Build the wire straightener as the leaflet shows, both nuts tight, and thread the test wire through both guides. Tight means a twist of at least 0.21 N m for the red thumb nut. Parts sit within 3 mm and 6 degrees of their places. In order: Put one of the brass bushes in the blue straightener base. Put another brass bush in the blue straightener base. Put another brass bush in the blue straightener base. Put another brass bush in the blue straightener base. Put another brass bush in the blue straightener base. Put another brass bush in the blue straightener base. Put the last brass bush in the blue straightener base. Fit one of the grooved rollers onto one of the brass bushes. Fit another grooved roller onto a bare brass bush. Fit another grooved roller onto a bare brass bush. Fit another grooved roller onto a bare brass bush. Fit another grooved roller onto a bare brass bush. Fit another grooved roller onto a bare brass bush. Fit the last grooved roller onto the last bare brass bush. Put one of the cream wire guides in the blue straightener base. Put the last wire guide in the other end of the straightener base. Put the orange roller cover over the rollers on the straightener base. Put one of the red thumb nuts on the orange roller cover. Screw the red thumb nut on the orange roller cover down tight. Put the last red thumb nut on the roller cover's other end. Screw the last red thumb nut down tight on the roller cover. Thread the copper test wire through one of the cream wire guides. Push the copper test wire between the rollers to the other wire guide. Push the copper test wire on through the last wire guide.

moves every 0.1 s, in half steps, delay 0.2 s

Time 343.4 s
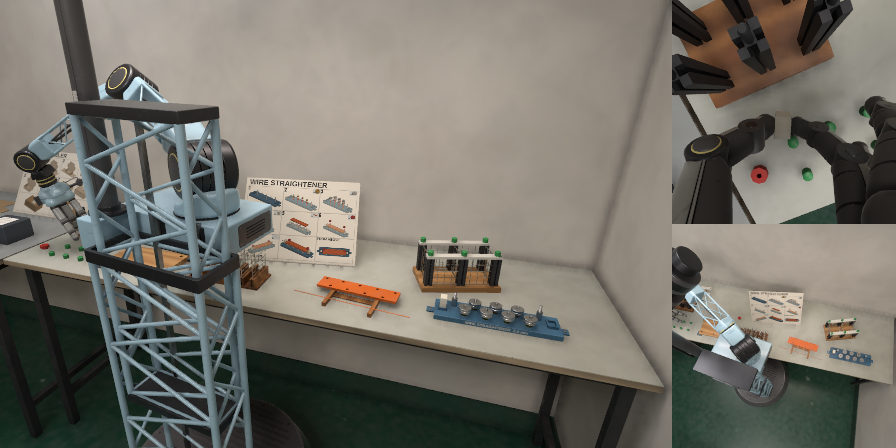C521 R250636605519596521574500432012t500480675i530596676m500515677r470595676e339512580

R540406495500536500500
R567424490500538498500
R589448488498538498500e565438506
R602472490498538498500e571442510
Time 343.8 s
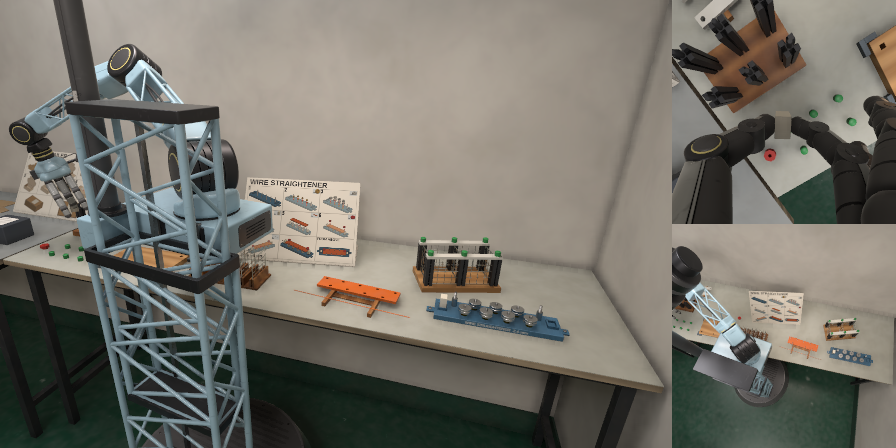C521 R256614604522596516556501417012t500480675i530596676m500515677r470595676e347497578

R608486489498538498500e568444506
R605494487498538498500e566450504
R605498487498540498500
R605500487498540498500
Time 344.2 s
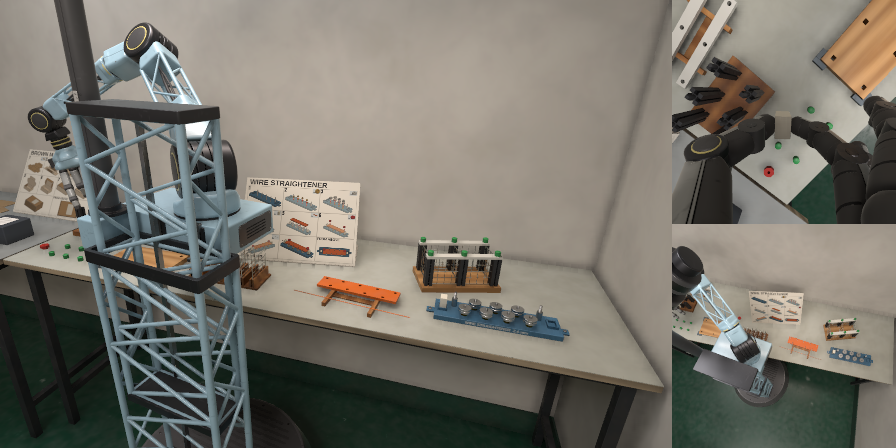C521 R278609601526596509531501405012t500480675i530596676m500515677r470595676e362484578

R605500487498538498500
R605500487498538500500
R604500489498538500500
R604500489498538498500
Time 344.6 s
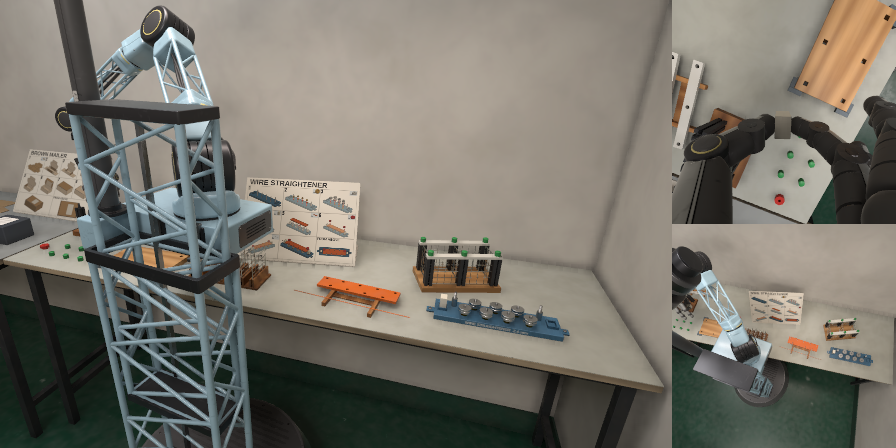C521 R301608598527596502503501400012t500480675i530596676m500515677r470595676e376474577

R601500488498538498500
R599500488498538500500
R600500490498538500500
R600500490498538498500
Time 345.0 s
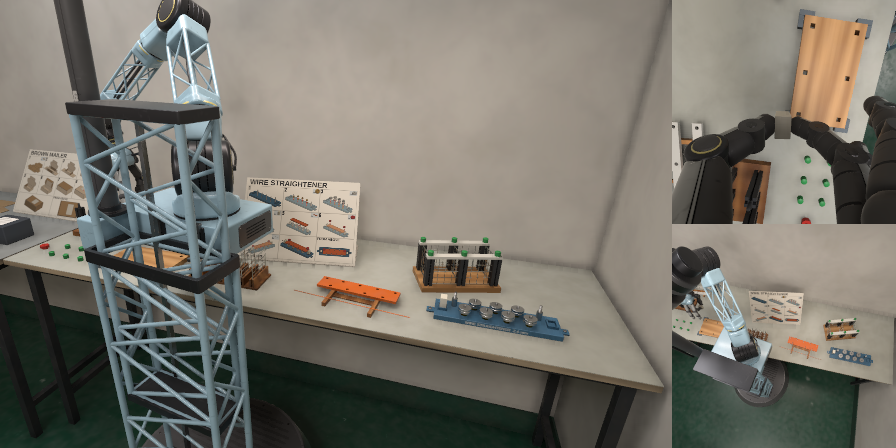C521 R320609596527596495478501403012t500480675i530596676m500515677r470595676e386467574

R600500490498538498500
R597500488498538500500
R597500488498538500500
R598500490500538500500
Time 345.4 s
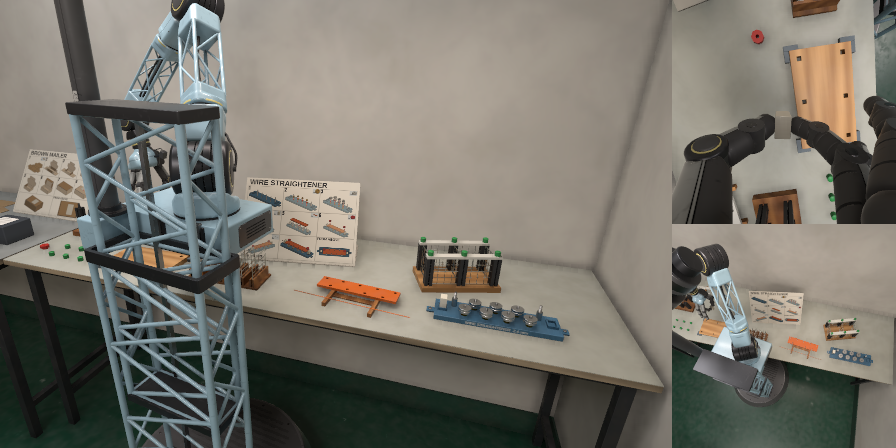C521 R344609593523596486447500415012t500480675i530596676m500515677r470595676e402458567

R596500490500538498500
R598498490498536498500
R596498490498536500500
R596500490500538500500
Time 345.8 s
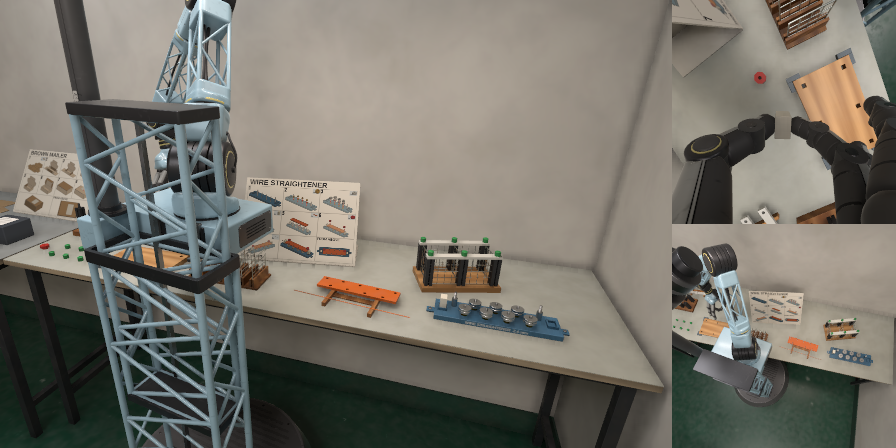C521 R363609591519596481428500431012t500480675i530596676m500515677r470595676e410453561

R595500488500538498500
R595500488500536498500
R595500488498536500500
R596498490500538500500
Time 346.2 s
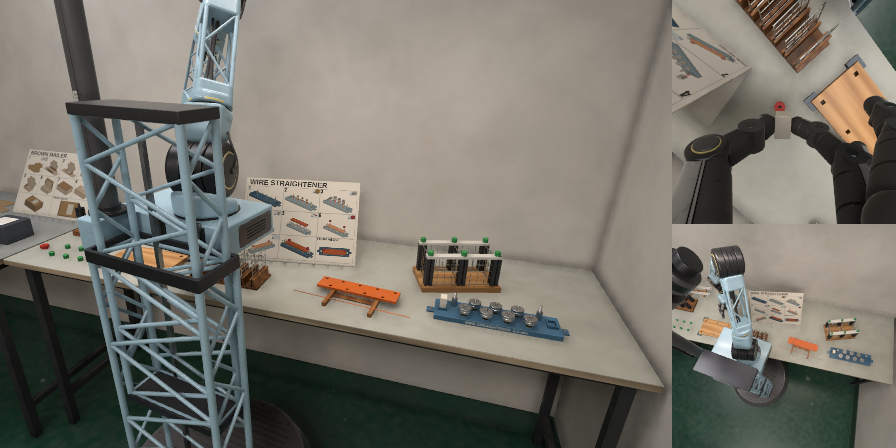C521 R386609588512596475410500457012t500480675i530596676m500515677r470595676e423448552

R595498488500538498500
R593500488500536498500
R593500486500536500500
R593500486500536500500
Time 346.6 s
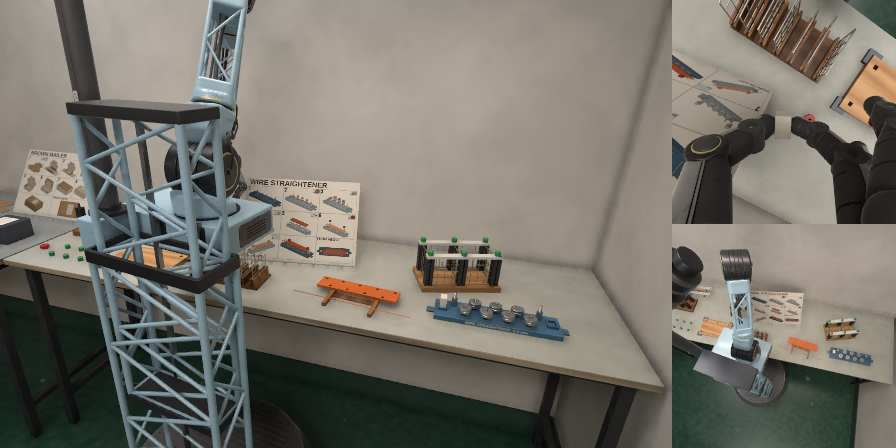C521 R406609585504596473401500485012t500480675i530596676m500515677r470595676e431445546

R593498482500538498500
R593500480498538498500
R593500478500536498500
R593500478500536500500
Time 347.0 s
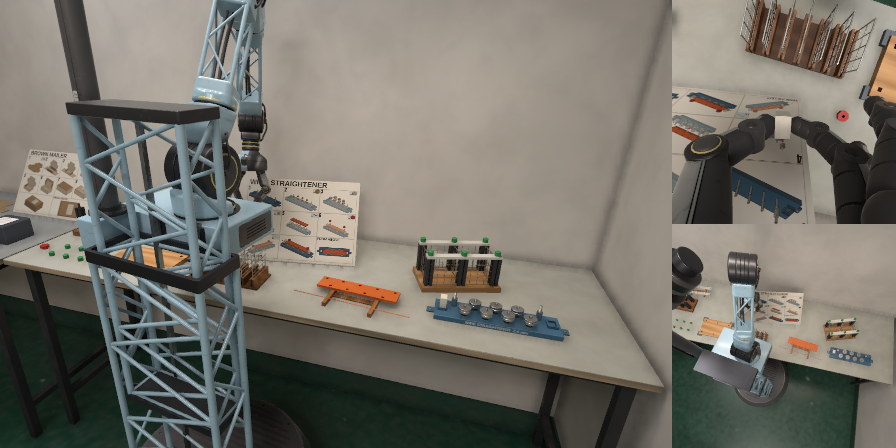C521 R426609582496596473401500514012t500480675i530596676m500515677r470595676e439444540

R591500474500538500500
R589500474500538498500
R588500472500536498500
R569498476500528498500
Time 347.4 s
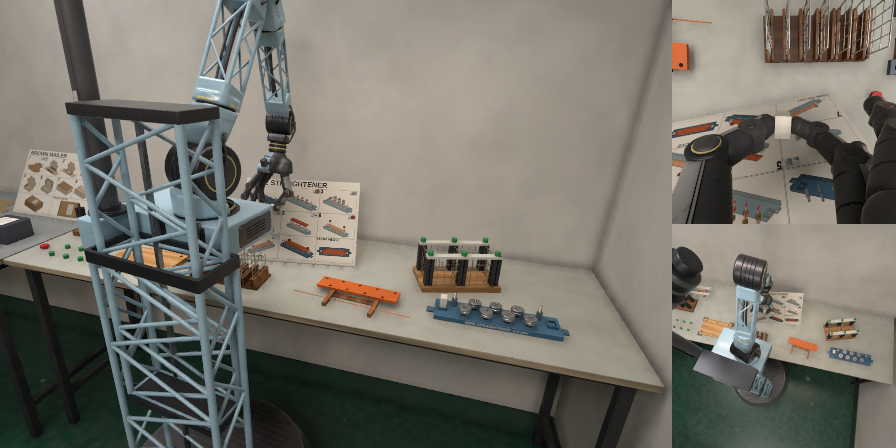C521 R446609577488596475409499541012t500480675i530596676m500515677r470595676e446443534

R533500488
R506500498
hold
hold
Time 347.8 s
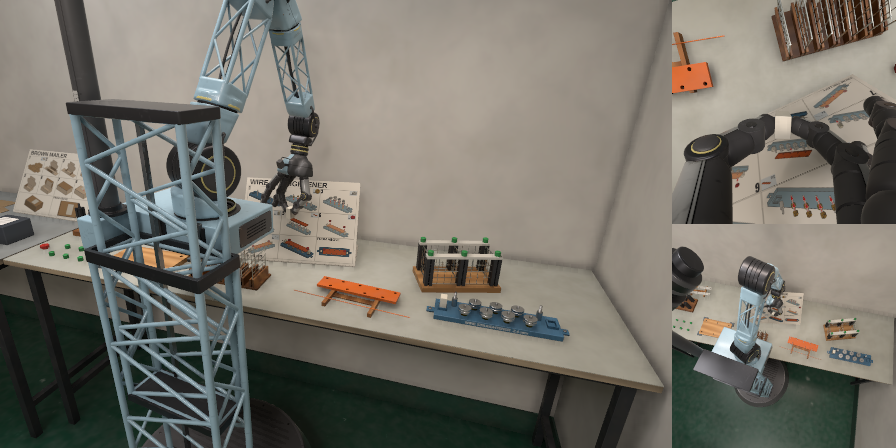C521 R458609573485596477417500556012t500480675i530596676m500515677r470595676e449443532

R537500486500516500500
R574500473500532500500
R592500466500538500500
R590500464500538500500
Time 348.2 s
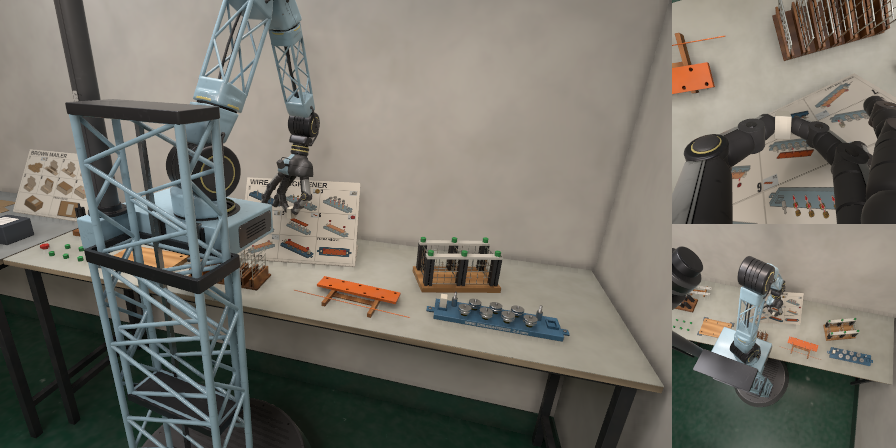C521 R460609572484596478419500559012t500480675i530596676m500515677r470595676e450443531

R584500465500538500500
R586500462500538500500
R588500460500538500500
R586500460500538498500
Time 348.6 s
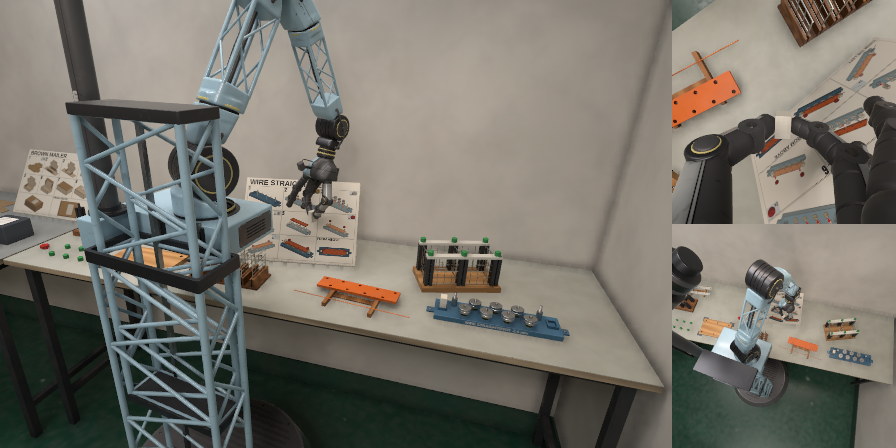C521 R482609564477596485443500582012t500480675i530596676m500515677r470595676e460445525

R586500460500536498500
R584500459498536500500
R585500456498538500500
R585500456500538498500
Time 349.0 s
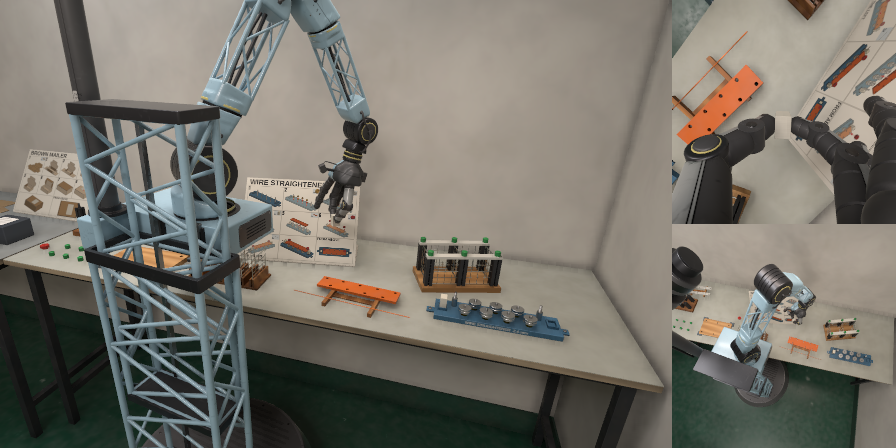C521 R501609556474596492468500595012t500480675i530596676m500515677r470595676e468447521

R583500457500536498500
R581500455500536498500
R583500455500538500500
R583500453500538500500
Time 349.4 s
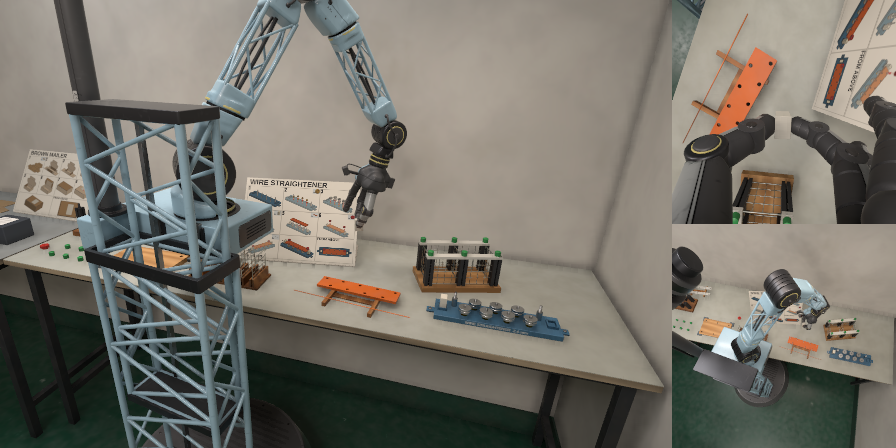C521 R519609547472596499496500600012t500480675i530596676m500515677r470595676e476450517

R585500452500538498500
R583500455500536498500
R583500455500536498500
R583500453500538500500
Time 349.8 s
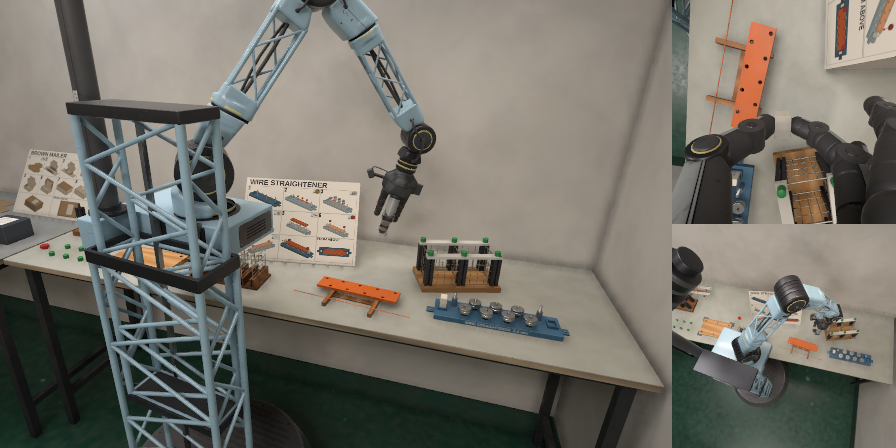C521 R538609537473596507525500597012t500480675i530596676m500515677r470595676e484455513

R585500452500538500500
R583500453500536498500
R585500452500538498500
R585500452500538498500
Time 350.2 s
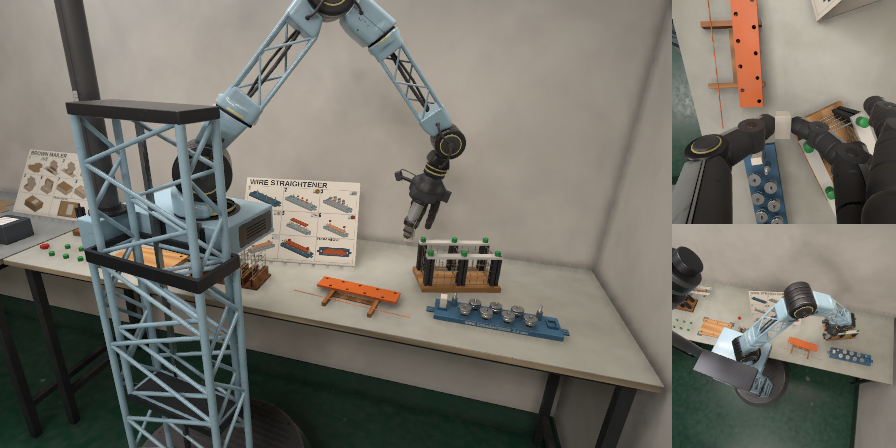C521 R556609527476596514552501586012t500480675i530596676m500515677r470595676e493460509

R585500452500538498500
R585500454502536498500
R587500450502536498500
R587500450500538498500e541540487
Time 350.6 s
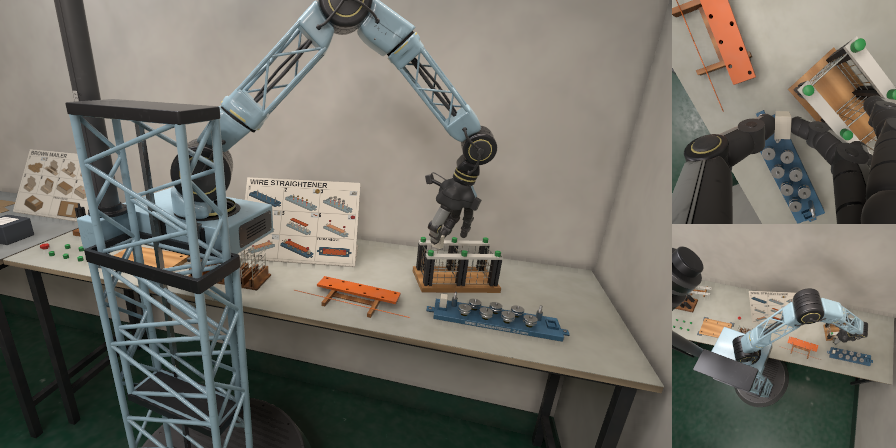C521 R575609517481596520574501568012t500480675i530596676m500515677r470595676e502467505

R587500452500538500500t500513495i500499501m500481493e539542489
R587500454500538498500
R591500450500538498500
R591500450500538498500
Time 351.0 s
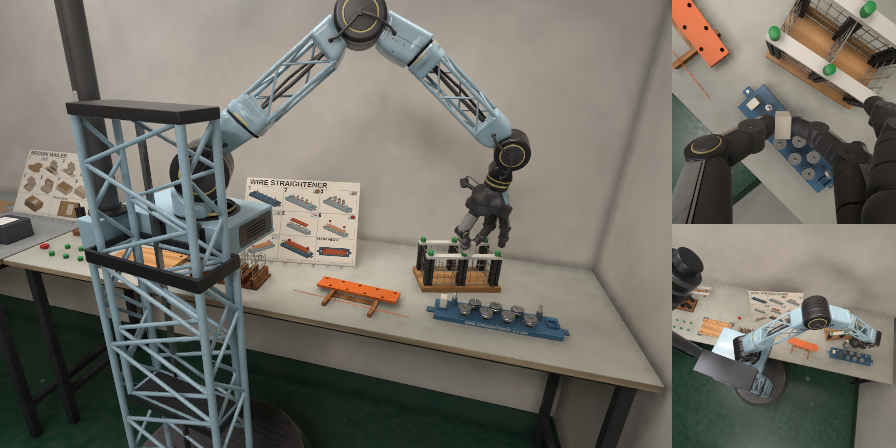C521 R595609506487596525590501544012t500480675i530595676m500515678r470595676e511477502

R591500450500538498500
R591500450500538498500
R593504448502536498500
R593512450502536498500
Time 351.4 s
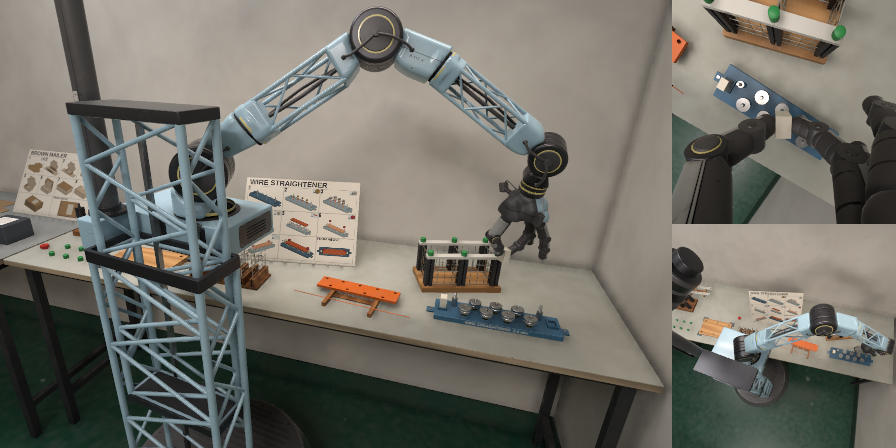C521 R615609495494596527599501516012t500480675i530595677m500516678r470595676e521489497

R589528452500538496500
R582546459500536496500
R562570468500534498500
R541592477500528498500
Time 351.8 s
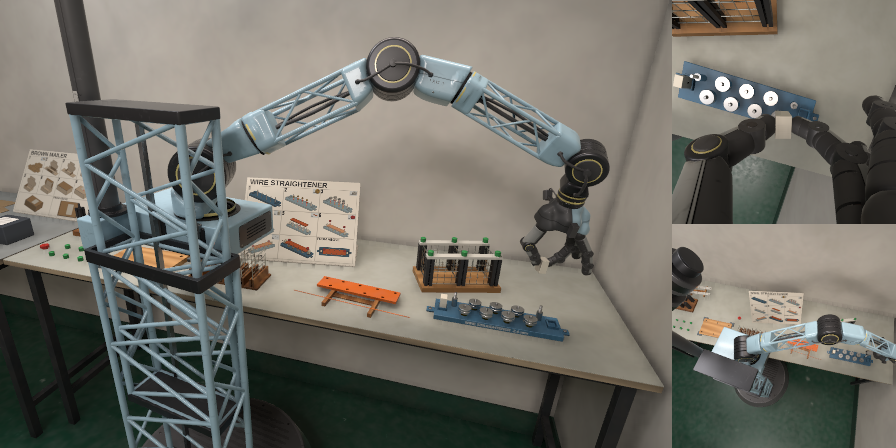C521 R635613485502596527599501489012t500480675i530595677m500516678r470595676e530507491

R519600491500516496500
R506598498500506496500
R500580500e514542503
R498558500
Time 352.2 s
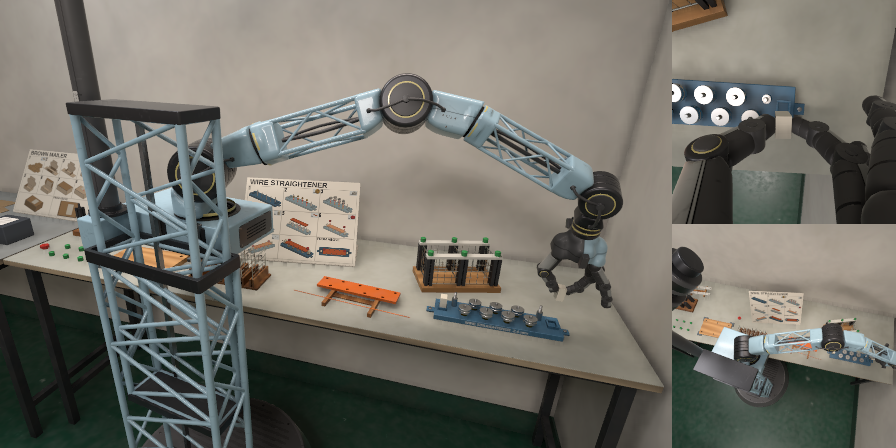C521 R643632480507596527596501472012t500480675i530595677m500516678r470595676e536522488

R498528502m500480491
hold
hold
hold
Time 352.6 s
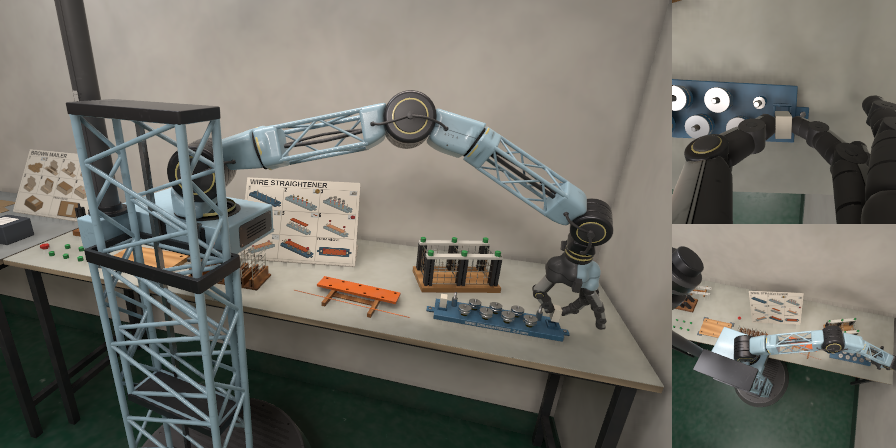C521 R643643480508596526596500472012t500480675i530595677m500516678r470595676e537526489

hold
hold
R498504502500502496500
R498508504497502492500
R498508506497502490500
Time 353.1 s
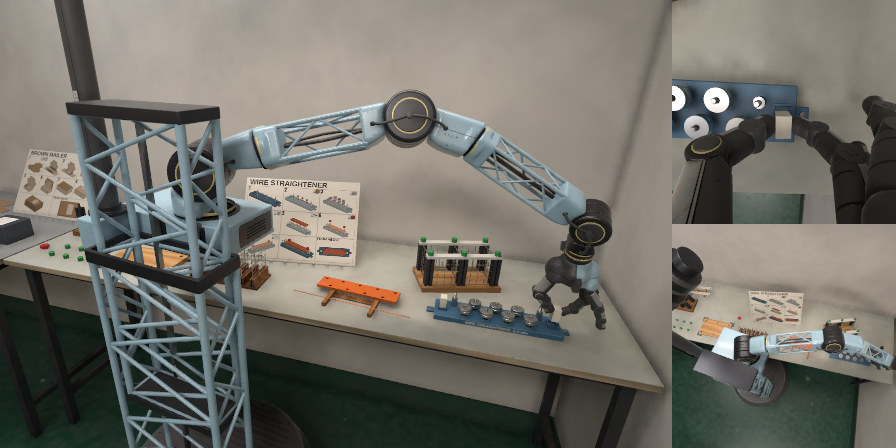C521 R643643480508596526596499472012t500480675i530595677m500516678r470595676e537525489

R496508506497502492500
R496512502498502496500
R498512502
R500514502
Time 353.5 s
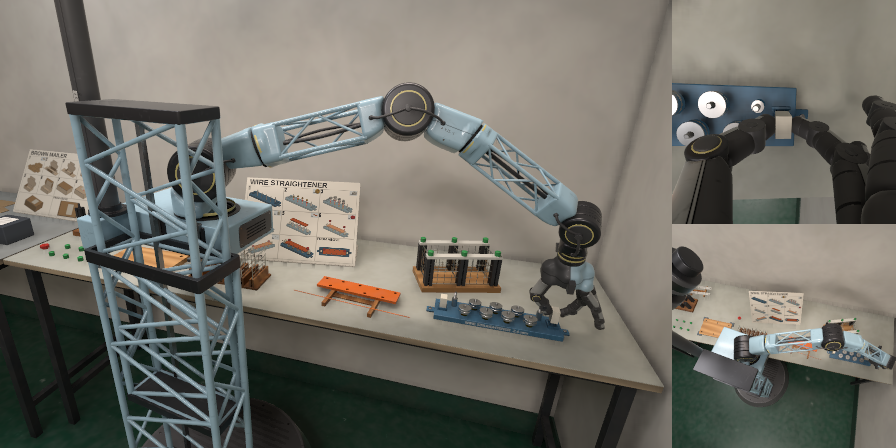C521 R643645481514596525595494471012t500480675i530595677m500516678r470595676e536522491

R500514500
R500510500
R500506500
hold
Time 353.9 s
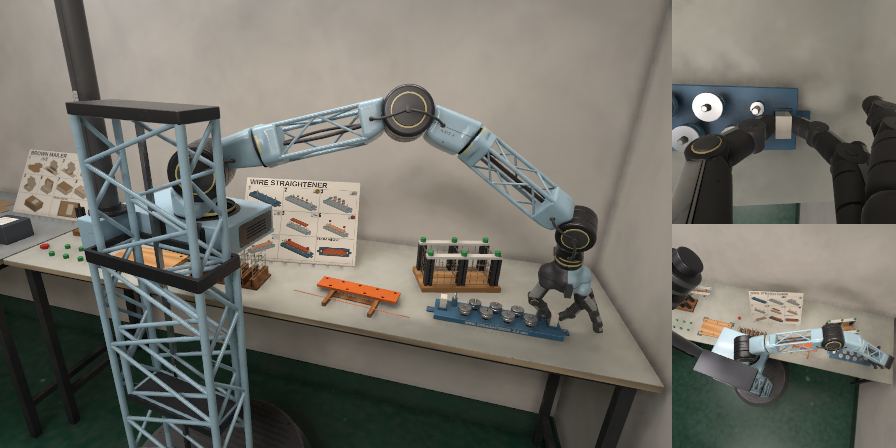C521 R643648481514596524595493470012t500480675i530595677m500516678r470595676e536523491

hold
Rt500509497m500485494
R498500500t500503499m500495498
Rt500499500m500501500
R500498500
Rt500499500
